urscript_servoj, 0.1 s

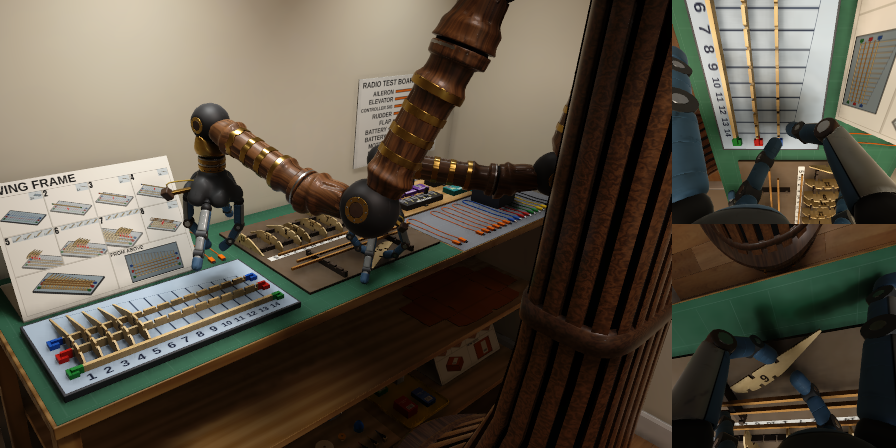R joints -34 3 -5 92 -5 -95 6, 474 33 778, 5 -8 -100, 85 53 0, 32, tips 0 -26 162, 142 0 161, 0 26 163, -142 0 161. L joints 64 18 -49 95 14 -107 -147, 582 470 896, 0 0 -100, 71 71 0, 16, tips 0 17 179, 146 0 157, 0 -18 179, -145 0 159. Torso joints 535. Base. Camera -478 1077 1483, 67 -62 -40, -66 -75 5
servoj([-0.5899, 0.0509, -0.0795, 1.6006, -0.0928, -1.6615, 0.1028]) # right
rq_move(213) # right
set_thumb([0.000, -0.026, 0.162]) # right
set_index([0.142, 0.000, 0.161]) # right
set_middle([0.000, 0.026, 0.163]) # right
set_ring([-0.142, 0.000, 0.161]) # right
servoj([1.1091, 0.3228, -0.8578, 1.6651, 0.2530, -1.8700, -2.5589]) # left
rq_move(234) # left
set_thumb([0.000, 0.017, 0.179]) # left
set_index([0.146, 0.000, 0.157]) # left
set_middle([0.000, -0.018, 0.179]) # left
set_ring([-0.145, 0.000, 0.159]) # left
set_torso([0.535])
set_base([0.000, 0.000, 0.0000])

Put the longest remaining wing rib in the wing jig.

servoj([-0.5894, 0.0503, -0.0798, 1.5900, -0.0920, -1.6481, 0.1039]) # right
rq_move(212) # right
set_thumb([0.000, -0.026, 0.163]) # right
set_index([0.144, 0.000, 0.159]) # right
set_ring([-0.144, 0.000, 0.159]) # right
rq_move(235) # left
set_index([0.146, 0.000, 0.158]) # left
set_ring([-0.146, 0.000, 0.157]) # left
set_base([0.000, 0.000, -0.0001])
